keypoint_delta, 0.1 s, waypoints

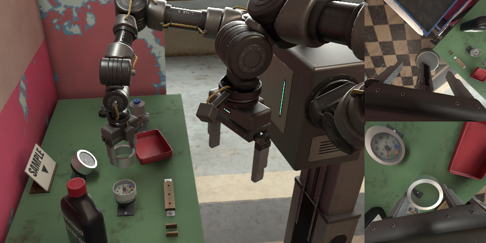R -195 755 986, 0 100 -1, 64 0 77, 75. L 91 444 571, 0 100 0, -56 0 83, 110. Base. Camera 862, -1 54 84, 100 1 0

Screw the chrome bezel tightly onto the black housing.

R518490401547499484452499517 L501500501499501498498500497 B501500500
